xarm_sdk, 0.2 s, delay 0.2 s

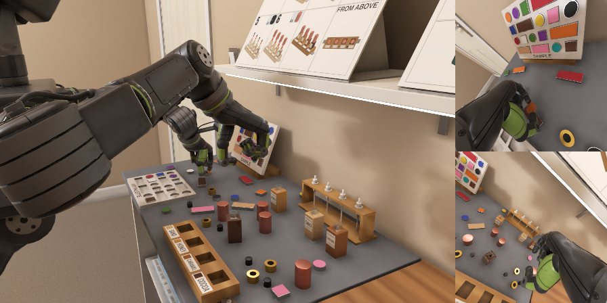R 411 -309 211, 0 1 -100, 100 2 0, 18, tips 17 24 106, 17 70 108, 6 43 74, -10 40 66, -21 39 60. L 485 106 32, 2 -9 -100, -64 -77 6, 11, tips 18 -29 106, 18 -65 107, 6 -45 62, -10 -43 56, -22 -41 51. Base. Camera 126 -877 448, 38 87 -31, 91 -42 -4
right.set_servo_cartesian([411.0, -308.8, 211.5, 179.8, -0.4, 90.9])
right.set_gripper_position(156)
right.move_thumb(16.7, 24.2, 106.0)
right.move_index(16.8, 70.4, 107.6)
right.move_middle(6.1, 43.2, 74.0)
right.move_ring(-10.0, 40.0, 65.8)
right.move_little(-21.2, 39.4, 59.5)
left.set_servo_cartesian([484.6, 106.2, 32.1, 176.8, -4.4, -39.4])
left.set_gripper_position(100)
left.move_thumb(17.6, -28.8, 106.2)
left.move_index(17.6, -64.9, 107.4)
left.move_middle(6.2, -45.3, 62.4)
left.move_ring(-10.0, -43.2, 55.7)
left.move_little(-21.7, -41.4, 51.2)
base.move(0.0, 0.0, 0.0)

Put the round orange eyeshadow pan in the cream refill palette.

right.set_servo_cartesian([411.0, -309.1, 212.4, 179.8, -0.4, 90.9])
right.move_index(16.6, 70.4, 107.5)
right.move_middle(6.2, 43.1, 74.1)
right.move_ring(-10.1, 39.9, 65.8)
right.move_little(-21.6, 39.7, 59.4)
left.set_servo_cartesian([424.4, 185.5, 31.2, 174.4, -7.4, -33.1])
left.set_gripper_position(0)
left.move_thumb(17.9, -34.2, 103.7)
left.move_index(18.6, -58.8, 105.0)
left.move_middle(6.3, -45.3, 62.3)
left.move_ring(-10.3, -42.6, 55.9)
left.move_little(-21.1, -40.9, 51.6)
base.move(-0.1, 0.0, 0.0)
